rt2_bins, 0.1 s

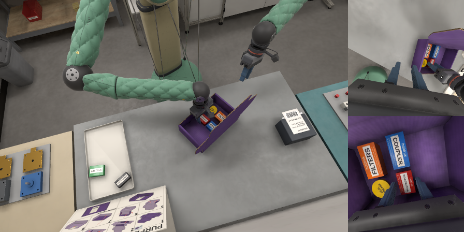R 722 -235 885, 18 3 -98, 16 -99 0, 51. L 703 11 1010, 20 -34 -92, 15 -92 37, 30. Base. Camera 1020 -512 1802, -39 16 -91, 53 84 -8

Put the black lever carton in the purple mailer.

0 129 127 146 128 128 127 138 128 128 128 128 128 128 185 128 128 128
